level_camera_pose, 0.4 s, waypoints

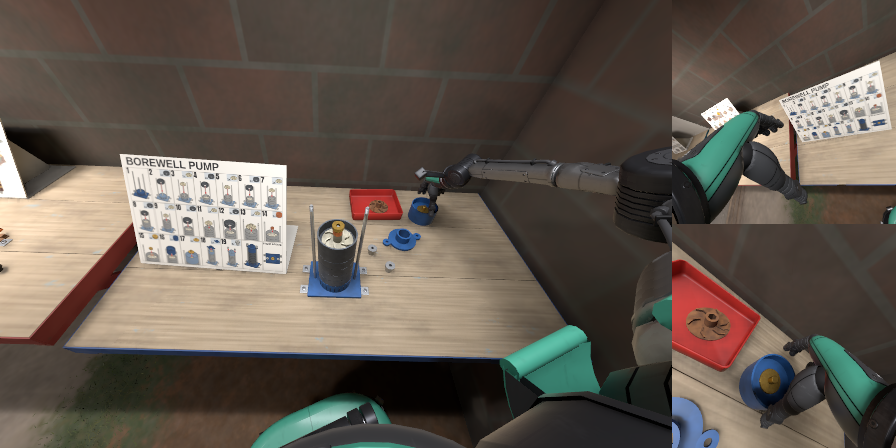R 333 494 593, 5 100 0, 1 0 100, 96, tips 15 -12 123, 24 106 124, 7 106 126, -10 40 66, -22 39 60. L -361 99 186, 0 100 0, 34 0 -94, 96, tips 15 12 123, 21 -106 124, 4 -106 125, -13 -107 122, -28 -104 102. Base. Head -20 40. Camera 1309, 3 72 69, 100 -4 0
R583623398505600500501500600096t500500500i500500500m500500500r500500500l500500500 L410525296500600500534500406096t500500500i500500500m500500500r500500500l500500500 B500500500 E500500

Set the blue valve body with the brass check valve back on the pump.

R583629398505600500501500600096i500499500l501500500
